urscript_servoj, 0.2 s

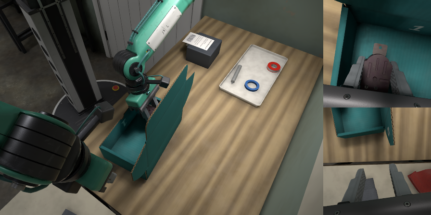R joints 91 36 -108 70 112 -70 -83, 703 -250 1036, -8 25 -97, 94 35 1, 41. L joints 72 10 -114 87 52 -69 113, 566 4 845, 32 11 -94, 34 -94 0, 41. Torso joints 786. Base. Camera 923 -278 1502, -44 40 -81, 68 74 -1
servoj([1.5829, 0.6368, -1.8895, 1.2183, 1.9576, -1.2246, -1.4475]) # right
rq_move(160) # right
servoj([1.2653, 0.1829, -1.9962, 1.5174, 0.8991, -1.2018, 1.9698]) # left
rq_move(160) # left
set_torso([0.786])
set_base([0.000, 0.000, 0.0000])

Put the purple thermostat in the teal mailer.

servoj([1.5812, 0.6369, -1.8895, 1.2174, 1.9576, -1.2234, -1.4491]) # right
servoj([1.2075, 0.1602, -2.0188, 1.4398, 0.8575, -1.1507, 1.9683]) # left
rq_move(176) # left
set_torso([0.787])
set_base([0.000, 0.000, 0.0002])
